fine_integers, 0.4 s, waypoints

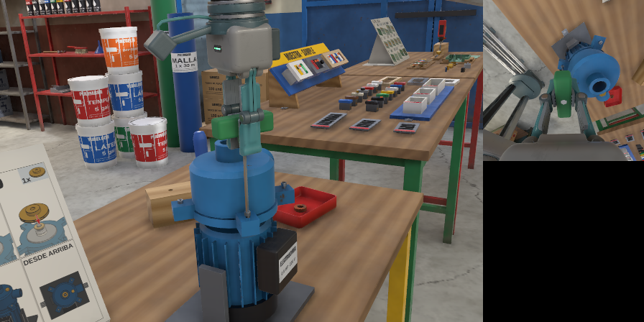R 766 222 304, 1 -3 -100, 86 -51 2, 20. Base. Camera 490 680 451, 50 -81 -31, -86 -51 -5
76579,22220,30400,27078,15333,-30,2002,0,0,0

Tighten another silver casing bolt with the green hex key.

76568,22207,31197,30104,7893,-100,1176,-2,6,-1
